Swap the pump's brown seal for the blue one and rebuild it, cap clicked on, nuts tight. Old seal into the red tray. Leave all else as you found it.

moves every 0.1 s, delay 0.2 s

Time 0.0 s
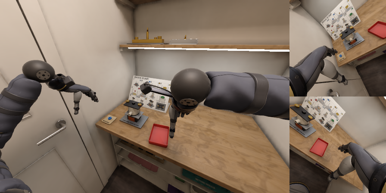C528 R530566321500600500538500593096t515488623i521606624m504606625r487607622l472604602e598522272 L428567353500600500462500407096t515512623i521394624m504394625r487393622l472396602e378573289

hold
R500498500 L500497500
R500491500e500491500 L500491500e500491500
R500483500e500482500 L500483500e500484500
R500476499e500477500 L500476499e500477500
R500473499e500476499 L501473499e499473500
R500474500e500477499 L501474500e499473500
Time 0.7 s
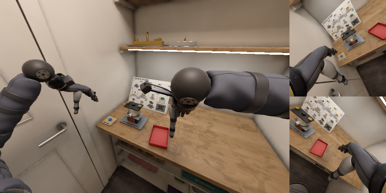C528 R530566321500600500538500593096t515488623i521606624m504606625r487607622l472604602e598522272 L428567353500600500462500407096t515512623i521394624m504394625r487393622l472396602e378572289

R500478500e500479500 L500478500e500478500
R500480500e500480500 L500480500e500480500
R500481500e500481500 L500481500e500482500
R500482500e500481500 L500482500e500482500
R501485499e501483501 L500485500e501486500
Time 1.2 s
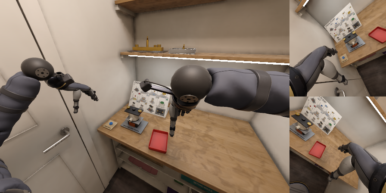C528 R530564321500600500538500593096t515488623i521606624m504606625r487607622l472604602e598521272 L429566353500600500462500407096t515512623i521394624m504394625r487393622l472396602e378571289

Re501489501
hold
hold
L500499500
hold
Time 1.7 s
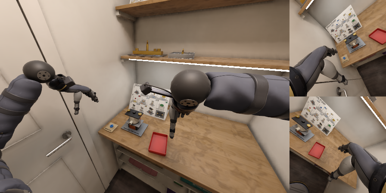C528 R530566321500600500538500593096t515488623i521606624m504606625r487607622l472604602e598522272 L429568353500600500462500407096t515512623i521394624m504394625r487393622l472396602e378573289

R500499500
B509500500
B524500500
B538500499
B543500499
B539500499
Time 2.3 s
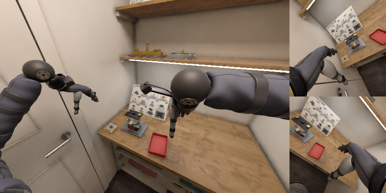C528 R531566321500600501538499593096t515488623i521606624m504606625r487607622l472604602e600522277 L429567354500600501462501407096t515512623i521394624m504394625r487393622l472396602e380573293

B525500500
hold
hold
hold
hold
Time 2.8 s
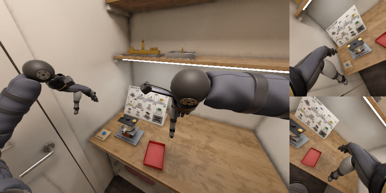C529 R530567320500600499538501593096t515488623i521606624m504606625r487607622l472604602e597522268 L428568352500600499462499407096t515512623i521394624m504394625r487393622l472396602e377573285

hold
hold
hold
hold
R498497494
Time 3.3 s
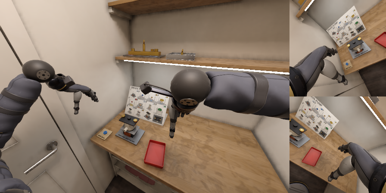C528 R530567321500600500538500593096t515488623i521606624m504606625r487607622l472604602e598522271 L428568353500600500462500407096t515512623i521394624m504394625r487393622l472396602e378572287

hold
R501501502
Le503504504
Le506509508
Le508513510
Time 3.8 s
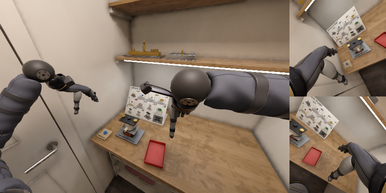C528 R530566321500600500538500593096t515488623i521606624m504606625r487607622l472604602e598522272 L428567353500600500462500407096t515512623i521394624m504394625r487393622l472396602e379573289

Le510514512
Le512515514
Le514516515
Le514514514
hold
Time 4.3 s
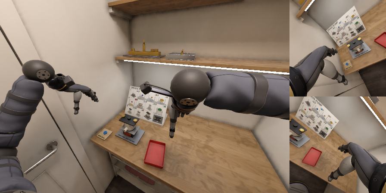C528 R530566321500600500538500593096t515488623i521606624m504606625r487607622l472604602e598522272 L429567353500600500462500407096t515512623i521394624m504394625r487393622l472396602e385581296

hold
hold
hold
Li501500500r500508501l500501501
Li502500500m501500500r500538496l502520507
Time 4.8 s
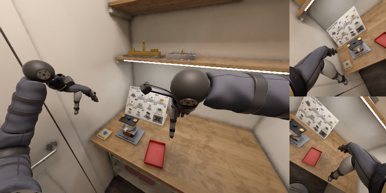C528 R530566321500600500538500593096t515488623i521606624m504606625r487607622l472604602e598522272 L429567353500600500462500408096t515512623i521394624m504394625r487393622l472396602e386583298

Lm502500500r502562471l505552498
Li502500500r503552451l507561471
Lr503524452l505539452
Lr501504474l502512465
Ll500499484
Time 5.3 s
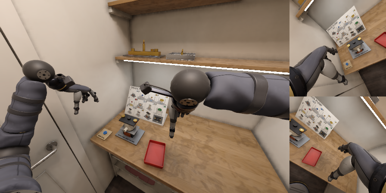C528 R530566321500600500538500593096t515488623i521606624m504606625r487607622l472604602e598522272 L429567353500600500462500407096t515512623i524395624m506394625r490459582l478458587e386583298

Ll500499496
L502501502t500492501i500511501m500508500l500499497
L505502507t500488501i500515501m500512500e494490496
L511508515500501500500t500487501i500513500m500512500e487480490
L518518523t500488500i500511500m500512500e487478490
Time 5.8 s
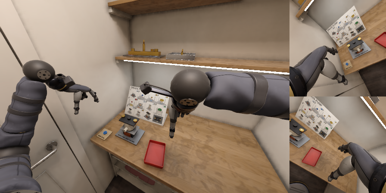C528 R530566321500600500538500593096t515488623i521606624m504606625r487607622l472604602e598522272 L429568354500600500462500408092t515507624i524402626m506399625r490460567l478461560e385581297

L523526530500502500500t500487500i500512500m500512500e495484499
L526530533t500488500i500512500m500512500e505496510
L526532535501502499500t500488500i500511500m500512500e515511519
L527534534t500490500i500505500m500511500
L527534533501502499500t500498500i500504500m500505500
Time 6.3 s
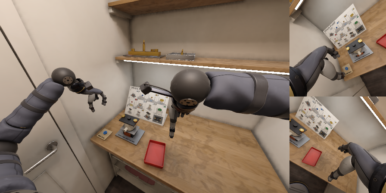C528 R530566321500600500538500593096t515488623i521606624m504606625r487607622l472604602e598522272 L439579368499600499460499408052t515487624i524422625m506419625r490460567l478461560e385576299

L526535533501502500500t500498500m500503500
L525535532r500500499
L525536531501501500500t501491499i499505499m500505499r500499498l501500498
L524535529501502500500t500497500i500502500m500502500r500499500l501500500
L521532526t499500500i500499500m500499500
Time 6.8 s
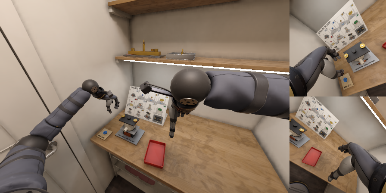C528 R530566321500600500538500593096t515488623i521606624m504606625r487607622l472604602e598522272 L452597385500600499457499410038t515480624i524428625m506427625r490460566l478461560e399587310

L516526520501501500500t499503500r500500501
L510518512
L505510505
L502504501
hold
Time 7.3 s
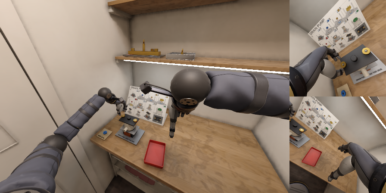C528 R530566321500600500538500593096t515488623i521606624m504606625r487607622l472604602e598522272 L460611396499600500455499411036t515479624i524428625m506427625r490460566l479461560e407593314

hold
hold
hold
L500507499
L500514499
L500517499
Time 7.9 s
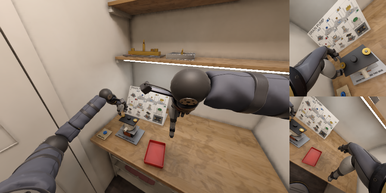C528 R530566321500600500538500593096t515488623i521606624m504606625r487607622l472604602e598522272 L461613396500600500455500411037t515479624i524428625m506427625r490460566l479461560e407593313

L500515500500501499500
L500509500
L500502500500500500500
hold
hold
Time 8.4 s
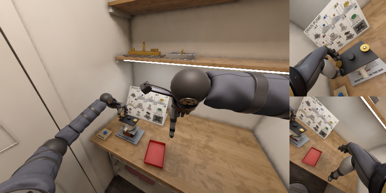C528 R530566321500600500538500593096t515488623i521606624m504606625r487607622l472604602e598522272 L460619396500600500455500411037t515479624i524428625m506427625r490460566l479461560e406595312

L486500496
L476500495
L488499511
L509500525
L531499514
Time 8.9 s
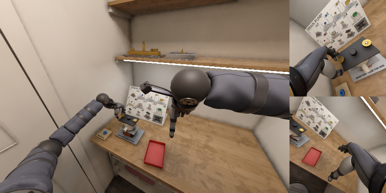C528 R530566321500600500538500593096t515488623i521606624m504606625r487607622l472604602e598522272 L455619397500600500455500411038t515479624i524426625m506427625r490460566l479461560e404594311

L539499491
L522499470t504497500
L497499464t510490500
R501499498 L471499484
L462499509t500499500
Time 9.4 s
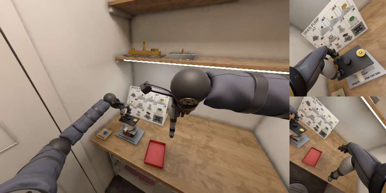C528 R530566321500600500538500593096t515488623i521606624m504606625r487607622l472604602e598522272 L464619391500600500455500411037t515479624i524428625m506427625r490460566l479461560e405596311

R498500501 L476501530m499509498
L501502535m500510498
L527500514500499500500i499504500m500502500
L537498489i500501500
L523498469501500500500
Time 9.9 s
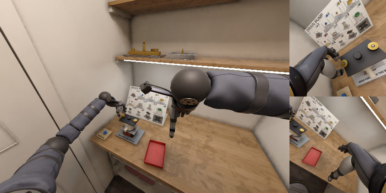C528 R530566321500600500538500593096t515488623i521606624m504606625r487607622l472604602e599522271 L462619399500600499455499410039t508482624i524428625m506429625r490460566l479461560e411595314

L500499464t510493500m500499500
R502500499 L473499485
L463500510t501499500
R497500502 L475502530t499500500m499508498
R497500501 L500502534m499509498
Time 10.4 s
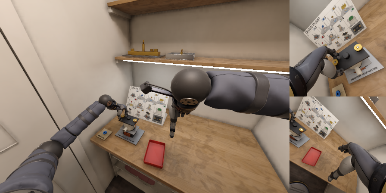C528 R531566321500600500538500593096t515488623i521606624m504606625r487607622l472604602e598522272 L458618393501600501454501411042t516479624i526423626m507421626r490460566l479461560e402595309

R498500500 L527500515m500502500
L537498490
L523498469m500499501
L499498464t510492501m500499500
R502499499 L473499484
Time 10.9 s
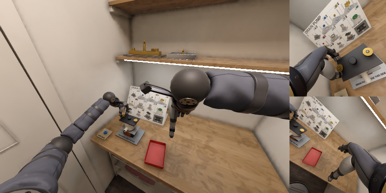C528 R530566321500600500538500593096t515488623i521606624m504606625r487607622l472604602e598522272 L466618395500600500455500411039t512482624i524428625m506428625r490460566l479461560e409597313

L463500510t501499500
R497500501 L475502530t499500500m498509498
L500502534m499509498
L527500515m500502500
L537498490m500499501
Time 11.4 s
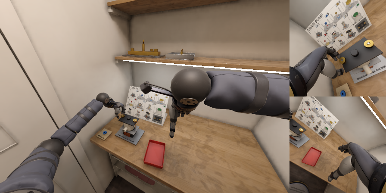C528 R530566321500600500538500593096t515488623i521606624m504606625r487607622l472604602e598522272 L457619400501600500455500411036t515478625i524427625m506428625r490460566l479461560e408595313

R503500498 L523498469
L500498464t511493500
L473499485t504496500
R499500500 L463500510t501499500
R498500501 L475502530t499500500m499509498
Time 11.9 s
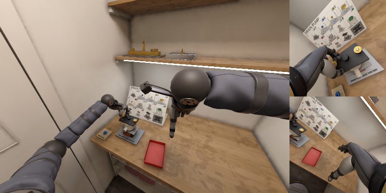C528 R530566321500600500538500593096t515488623i521606624m504606625r487607622l472604602e597522272 L461618391500600501454501411040t516479625i524428625m507420627r490460566l479461560e403596310

L500502534m499509498
R498500500 L527500514m500502500
L538498489m500499500
L523498470
R502499498 L499499465t510493500
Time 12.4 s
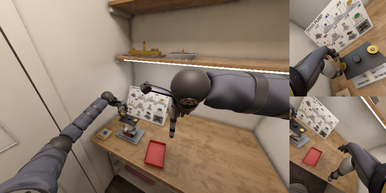C528 R530566321500600500538500593096t515488623i521606624m504606625r487607622l472604602e598522272 L464618398500600500455499411042t507485624i524428625m506429625r490460566l479461560e411596314

R502499499 L473500485t503497500
L463500510
R497500501 L475501529t499500500m499509498
R497500501 L500501534m499509498
L527500515m500502500
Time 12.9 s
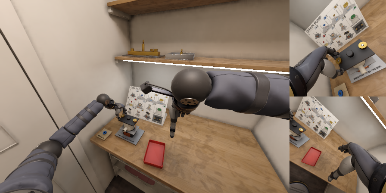C528 R530566321500600500538500593096t515488623i521606624m504606625r487607622l472604602e598522272 L455618396500600500455500411038t516479625i525425626m506427625r490460566l479461560e404595310

L539499490m500499501
L523498469e491504491
L499499464t510492500m500499500e473499480
R501500499 L472499485
L463500510t501499500
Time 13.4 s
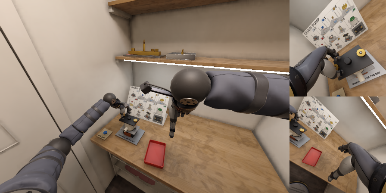C528 R530566321500600500538500593096t515488623i521606624m504606625r487607622l472604602e597522272 L464618391500600500455500411037t515480624i524428625m506428626r490460566l479461560e405596311

L476501530t499500500m498509498
R498500501 L500502534m499509498
R498500500 L527500514m500502500
L538499490m500499500
L523498470
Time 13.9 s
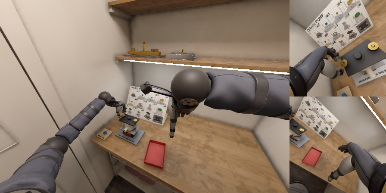C528 R530566321500600500538500593096t515488623i521606624m504606625r487607622l472604602e599522272 L460618400500600500455500411037t512480624i524428625m506429625r490460566l479461560e410595314

R502499498 L499499464t510492500
R502499499 L473499485t504496500
L464500510t501499500
R498500501 L476501530t499500500m499509499
R497500501 L500502534m500509498
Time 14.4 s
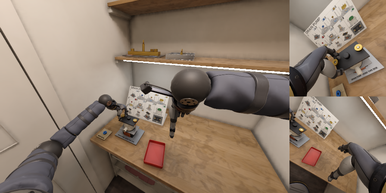C528 R531566321500600500538500593096t515488623i521606624m504606625r487607622l472604602e598522272 L458618393501600501454501411041t516478624i526423626m507421626r490460566l479461560e402595309

L527500515m500502500
L537499490
L523498469m500499500
L502498464t510493500m500499500
R501500499 L487499489
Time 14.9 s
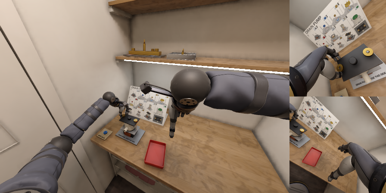C528 R530566321500600500538500593096t515488623i521606624m504606625r487607622l472604602e598522272 L466618395500600500455500411039t512482624i524428625m506428625r490460566l479461560e409596313

R499500500 L486500515t501499500
L489501518
L496501508t499500500m500502500
hold
R500499498
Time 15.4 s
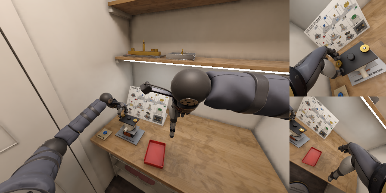C528 R531566321500600500538500593096t515488623i521606624m504606625r487607622l472604602e598522271 L460618395500600500455500411036t515478624i524428625m506428625r490460566l479461560e406595311

hold
hold
L486501497
L476500496
L488499511
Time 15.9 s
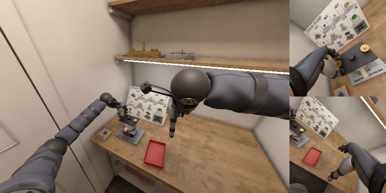C528 R530566321500600500538500593096t515488623i521606624m504606625r487607622l472604602e598522272 L458618395500600500455500411036t515479624i524428625m507428625r490460566l479461560e405595310

L509499525
L531499514
L539500491
L522500470
L498499464t510490500
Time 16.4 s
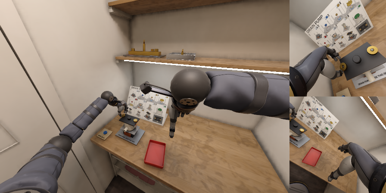C528 R530566321500600500538500593096t515488623i521606624m504606625r487607622l472604602e598522272 L464618398500600500455499411044t507487624i524428625m507428625r490460566l479461560e411596314

R501499498 L472499484t504496500
L462499509t501499500
L476501530t499500500m498509498
L501502534m498509497
R497500500 L527500514m500502499
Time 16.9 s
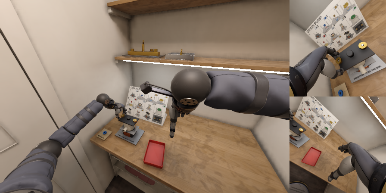C528 R531566321500600500538500593096t515488623i521606624m504606625r487607622l472604602e598522272 L455618396500600500455500411038t516478624i525425626m507427626r490460566l479461560e404594311

L537499489m500499500
R503500498 L523498469
L500498464t510493501m500499501
L473499485t504497500
L463501510t501499500
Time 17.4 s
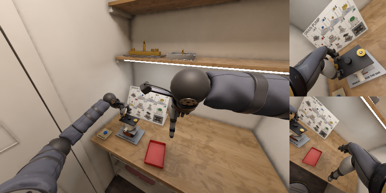C528 R530566321500600500538500593096t515488623i521606624m504606625r487607622l472604602e598522272 L464618391500600500455500411037t515479624i524428625m506427625r490460566l479461560e405597311

L475502530t499500500m499509498
L500502534m499509498
R498499500 L527500514m500502500
L538499489m500499500
L523498469
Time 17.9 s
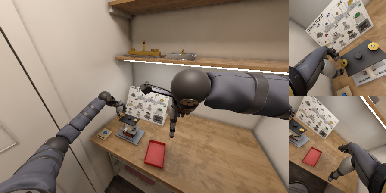C528 R530566321500600500538500593096t515488623i521606624m504606625r487607622l472604602e599522271 L462618399500600500455500411039t508483624i524428625m506429625r490460566l479461560e411595314

R502500498 L499498464t510492500
R501500499 L472499485t503497499
L463501510
L476502530m498509499
L502502533t499500500m499508498
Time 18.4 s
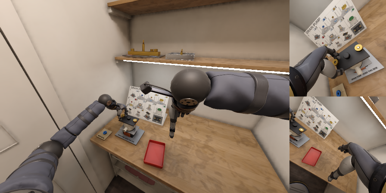C528 R530566321500600500538500593096t515488623i521606624m504606625r487607622l472604602e598522272 L457617393501600501455501411042t516478624i526422626m507422626r490460566l479461560e402595309

R499500500 L528500514m500502500
L539499490m500499500
L522498470
L497499465t507491500m500499500e473499480
R501500499 L471500485t502497500
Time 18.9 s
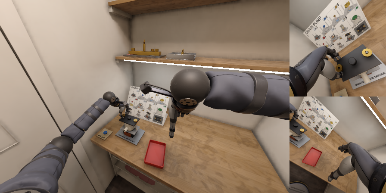C528 R530566321500600500538500593096t515488623i521606624m504606625r487607622l472604602e598522272 L466618395500600500455500411038t513481624i524428625m506428625r490460566l479461560e409597313

L463500510
R498500501 L477502529m499509498
L502502533t500501500m500508498
L529500515m500502500
L539498490m500500501
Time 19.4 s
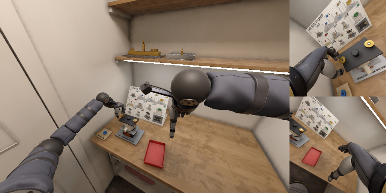C528 R530566321500600500538500593096t515488623i521606624m504606625r487607622l472604602e599522272 L457618400501600500455500411036t515478624i524428625m506428625r490460566l479461560e408594313

L522498469t503498500m500499501
L497499465t507490500m500499500
L471500485t501496500
L463500510t500499500
L476502529m498509498
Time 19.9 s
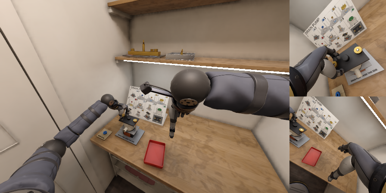C528 R530566321500600500538500593096t515488623i521606624m504606625r487607622l472604602e598522273 L461617391500600501455501411040t516478624i524428625m508420627r490460566l479461560e403596309

L502502533m499508498
L529500515m500502500
L539498490m500499501
L522498469
L499499465t507491500m500499500
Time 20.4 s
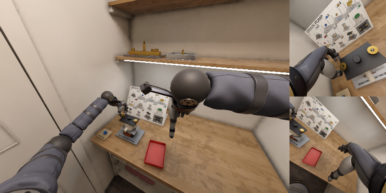C528 R530566321500600500538500593096t515488623i521606624m504606625r487607622l472604602e598522272 L464618398500600499455499411044t509487624i524428625m506428625r490460566l479461560e411595314

L485500489
L486501514t500499500
L490501518m500504499
L497501508m500503500
Lm500501500
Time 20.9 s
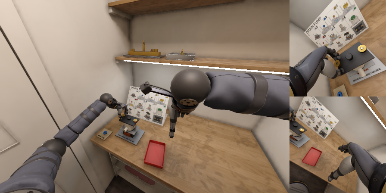C528 R530566321500600500538500593096t515488623i521606624m504606625r487607622l472604602e598522272 L461618395500600500455500411036t515478624i524428625m506427625r490460566l479461560e407595311

hold
L500499499
hold
Lt500495500i500505500m500505500
hold
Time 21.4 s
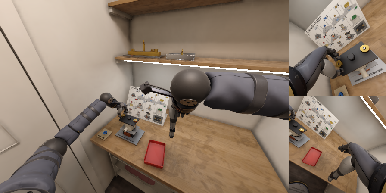C528 R530566321500600500538500593096t515488623i521606624m504606625r487607622l472604602e598522272 L460618395500600500455500411035t515478624i524428625m506428625r490460566l479461560e406595312

Lt500495500i500505500m500505500
Lt500496500i500505500m500505500
Lt500496500i500505500m500505500
Lt500501500i500505500m500500499
Lt500496499i499502499m500502499r500500499
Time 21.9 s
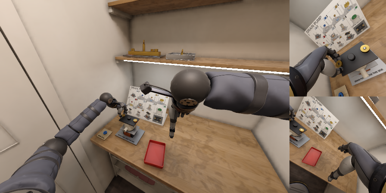C528 R530566321500600500538500593096t515488623i521606624m504606625r487607622l472604602e598522272 L460618395500600500455500411023t515473625i524435626m506435626r490460566l479461560e406595312

Lt501491498i499503499m500504499r500500497l500500498
Li499502499m500504499
Lt501491498i499504499m500504499r500500497l500500497
Lr500500497
Lr500500497l501499498
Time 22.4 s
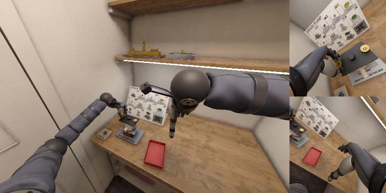C528 R530566321500600500538500593096t515488623i521606624m504606625r487607622l472604602e598522272 L461618395500600500455500411021t515472624i524436626m506435625r490460563l479461557e406595312

L500498500r500500497l501499498
L500496500
L500490500t500492498m500505498r500500497l500500498
L500481500
L492484504500503500500r499499498l500500498
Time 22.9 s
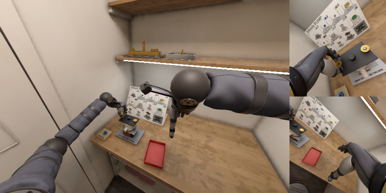C528 R530566321500600500538500593096t515488623i521606624m504606625r487607622l472604602e598522272 L460616395500600500455500411021t515471624i524436626m506435626r491460559l479460554e407595312

L477499512500509500500
L467519517500513500500
L467535517500513500500r500499499l500499499
L473546514500511500500t501490497i500505498
L480551510500508500500t501489497i499506498m500506498r500499499l500499499
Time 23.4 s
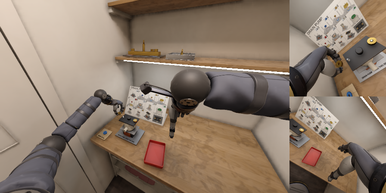C528 R530566321500600500538500593096t515488623i521606624m504606625r487607622l472604602e598522272 L449620401500600500442500419021t515472624i524436626m506435625r490459557l479459552e405593312

L486552507500506500500r500499499
L491553505501504500500t501489497
L494548503501502500500
L496538501r500499500
L498527500
